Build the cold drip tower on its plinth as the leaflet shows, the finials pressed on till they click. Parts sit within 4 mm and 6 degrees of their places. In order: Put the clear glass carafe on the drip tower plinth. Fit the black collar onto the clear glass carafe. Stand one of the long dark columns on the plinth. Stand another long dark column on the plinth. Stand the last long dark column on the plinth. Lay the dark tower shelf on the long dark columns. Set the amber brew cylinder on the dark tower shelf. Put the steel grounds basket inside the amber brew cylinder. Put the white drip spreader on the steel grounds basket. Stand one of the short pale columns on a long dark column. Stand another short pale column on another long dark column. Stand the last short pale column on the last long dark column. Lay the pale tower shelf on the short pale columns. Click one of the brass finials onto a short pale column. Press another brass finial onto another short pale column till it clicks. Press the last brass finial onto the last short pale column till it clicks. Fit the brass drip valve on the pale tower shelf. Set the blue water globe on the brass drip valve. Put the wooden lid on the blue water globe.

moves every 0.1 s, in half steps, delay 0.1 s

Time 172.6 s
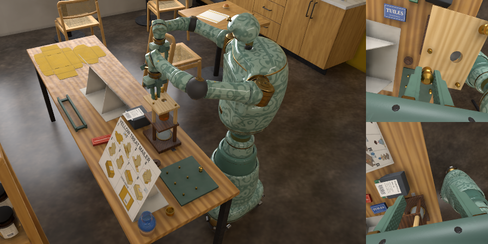C541 R475740663500600500584500554079e523699715 L475738578501600500584500555020e523686521

L489526515
hold
hold
hold
L502514502
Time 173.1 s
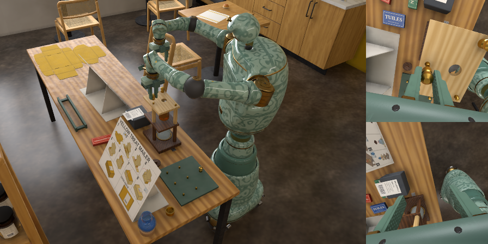C541 R475740663500600500584500554079e523700715 L472742581500600500584500555020e521689527

L502530502
L502536502
L502534500
L502530500
L502524500
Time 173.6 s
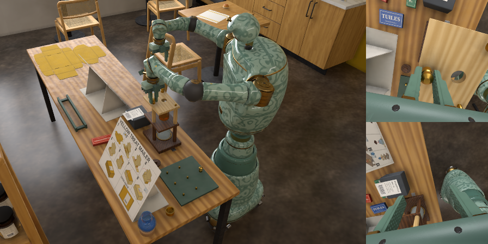C541 R475740663500600500584500554079e523700715 L472750581500600500583500555020e520693527

L502528500
L500534500
L500532498
hold
hold
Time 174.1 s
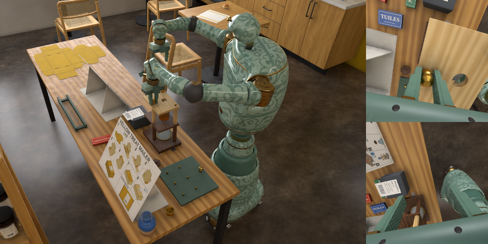C541 R476740663500600500584500554079e523700715 L472752582499600500583500555020e520695527

hold
L500506498
L502494498
L500490500
hold
hold
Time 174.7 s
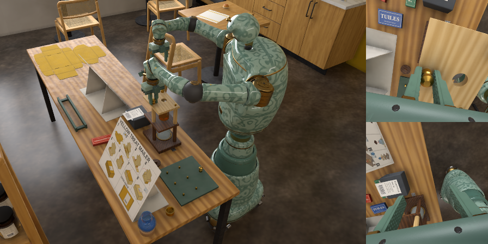C541 R475740663500600500584500554079e523700715 L472751582500600500583500555020e520694527

hold
hold
L502502498
L502506498500500500520
hold
hold
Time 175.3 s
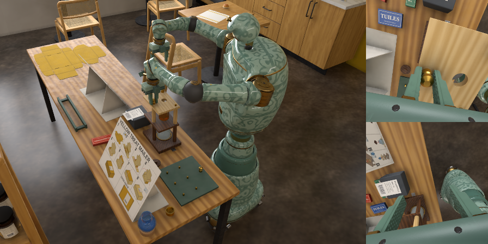C541 R476740663500600500584500554079e523700715 L472751581500600500584500555025e520695527

hold
hold
hold
L502476500
L502450500
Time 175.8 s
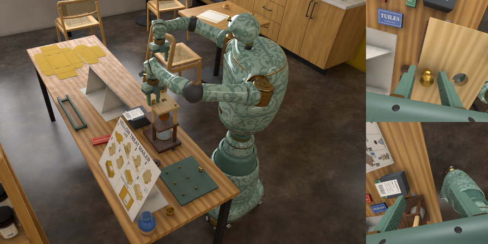C541 R475740663500600500584500554079e523700715 L472751581500600500583500555040e520695527

L506428496
L515426487
L542448464
L569480440
L582514427
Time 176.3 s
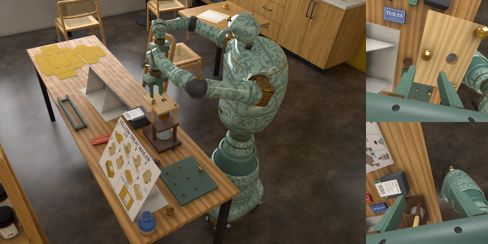C541 R475740663500600500584500554079e523700715 L478737576499600500584501555040e523685522

L582538427
L580554431
L578562434500502498504
L577566436
L575570436
